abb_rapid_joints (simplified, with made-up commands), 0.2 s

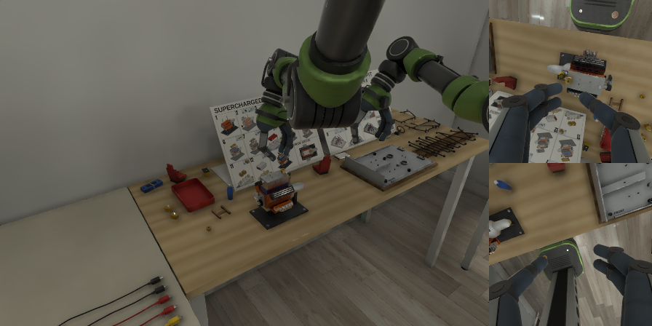R joints 18 -3 104 41 -102 94, 444 -268 1011, 0 0 -100, -24 -97 0, 65, tips 0 -42 145, 12 40 146, -12 40 146. L joints -29 26 65 -24 -108 -62, 543 -13 992, -4 -19 -98, -8 98 -19, 23, tips 0 21 146, 12 -20 146, -12 -20 147. Torso joints 837. Base. Camera -102 480 1421, 75 -44 -50, -52 -85 -3
T_ROB_R: MoveAbsJ [18.3,-2.7,104.4,40.7,-101.7,94.3], v10, fine, tool0;
T_ROB_R: g_MoveTo 64.8;
T_ROB_R: Set_thumb [0.0,-41.8,145.1];
T_ROB_R: Set_index [11.5,40.3,146.4];
T_ROB_R: Set_middle [-11.5,40.0,146.3];
T_ROB_L: MoveAbsJ [-28.6,25.8,65.1,-23.9,-108.1,-62.3], v10, fine, tool0;
T_ROB_L: g_MoveTo 23.4;
T_ROB_L: Set_thumb [0.0,20.9,145.9];
T_ROB_L: Set_index [11.5,-19.6,146.3];
T_ROB_L: Set_middle [-11.5,-19.7,146.7];
Set_torso [837.2];
Set_base [0.0,0.0,0.0];

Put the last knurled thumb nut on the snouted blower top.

T_ROB_R: g_MoveTo 65.4;
T_ROB_R: Set_thumb [0.0,-42.0,145.1];
T_ROB_R: Set_index [11.5,40.7,146.4];
T_ROB_R: Set_middle [-11.5,40.3,146.3];
T_ROB_L: MoveAbsJ [-22.3,19.3,75.6,-22.7,-97.3,-88.2], v300, fine, tool0;
T_ROB_L: g_MoveTo 22.8;
T_ROB_L: Set_thumb [0.0,20.7,145.8];
T_ROB_L: Set_index [11.5,-20.1,146.4];
T_ROB_L: Set_middle [-11.5,-19.5,146.8];
Set_base [0.1,-0.2,0.0];
